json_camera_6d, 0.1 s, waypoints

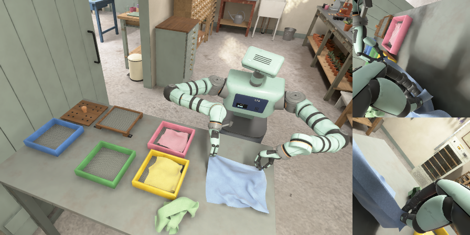R 172 172 969, -11 88 47, -16 45 -88, 0, tips 14 36 103, 18 47 105, 3 45 104. L 384 224 920, -11 89 45, 86 31 -40, 0, tips 14 -34 103, 18 -46 105, 3 -46 104. Base. Camera 858, 4 -77 -63
{"right": {"position": [0.172, 0.172, 0.969], "rotation": [0.980, 0.175, -0.095, -0.165, 0.448, -0.879], "gripper": 0.000, "thumb": [0.014, 0.036, 0.103], "index": [0.018, 0.047, 0.105], "middle": [0.003, 0.045, 0.104]}, "left": {"position": [0.384, 0.224, 0.920], "rotation": [0.500, -0.342, 0.796, 0.859, 0.313, -0.405], "gripper": 0.000, "thumb": [0.014, -0.034, 0.103], "index": [0.018, -0.046, 0.105], "middle": [0.003, -0.046, 0.104]}, "base": [0.000, 0.000, 0.000]}

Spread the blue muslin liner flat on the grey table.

{"right": {"position": [0.173, 0.173, 0.980], "rotation": [0.978, 0.182, -0.101, -0.168, 0.403, -0.900], "gripper": 0.000, "thumb": [0.014, 0.044, 0.100], "index": [0.017, 0.039, 0.102], "middle": [0.003, 0.044, 0.104]}, "left": {"position": [0.385, 0.225, 0.931], "rotation": [0.501, -0.359, 0.788, 0.859, 0.320, -0.400], "gripper": 0.000, "thumb": [0.014, -0.043, 0.100], "index": [0.017, -0.039, 0.102], "middle": [0.004, -0.043, 0.103]}, "base": [-0.001, -0.001, 0.000]}
